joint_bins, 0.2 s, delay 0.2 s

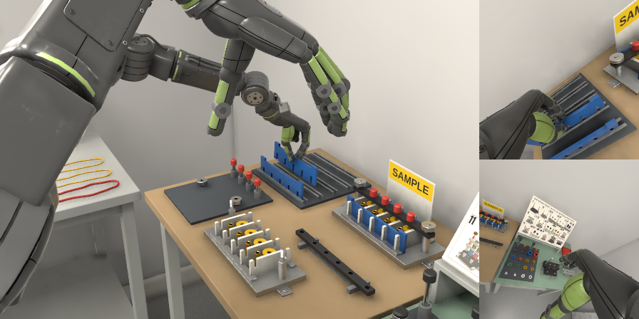R joints 132 51 -82 103 -84 101 -127, 424 -218 1335, 0 0 -100, 100 0 0, 96, tips 15 -12 123, 21 106 124, 4 106 125, -13 107 122, -28 104 102. L joints 94 61 -117 63 81 -37 37, 593 535 933, 0 -1 -100, -92 -39 0, 2, tips 15 -38 124, 24 -55 126, 6 -56 126, -10 -41 60, -21 -40 54. Torso joints 467. Base. Camera 345 -737 1542, 7 90 -43, 99 -10 -3

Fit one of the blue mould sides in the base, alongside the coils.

128 128 128 128 128 128 128 255 128 128 128 128 128 128 128 128 128 128 128 128 128 128 128 136 136 129 166 100 110 165 0 128 128 128 128 128 128 128 128 128 128 128 128 128 128 128 128 128 128 128
